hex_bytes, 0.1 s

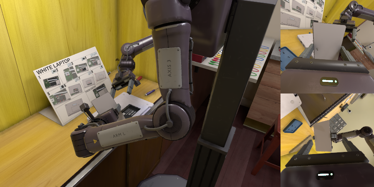R -65 536 820, -11 28 -95, 74 -61 -27, 102. L -107 566 734, 11 27 96, 84 -55 6, 90. Base. Camera 1501, 3 54 84, 100 -5 0

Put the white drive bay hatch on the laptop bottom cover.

7DC8298657BA78A6F212A7EB8877FF7908CE878376800800800
